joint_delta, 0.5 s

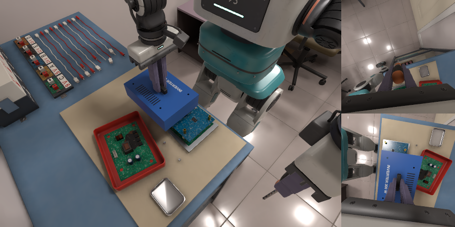R joints 107 22 -92 107 106 -89 -5, 380 -41 174, 0 0 -100, 100 1 0, 14. L joints 142 64 -125 103 113 -99 114, 406 362 254, 0 0 -100, 98 -18 0, 29. Torso joints 324. Base. Camera 615 302 614, -35 -45 -82, -74 67 -5

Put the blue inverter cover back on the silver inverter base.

R496380500475499530591487 L501500501500501499501471 B500500500
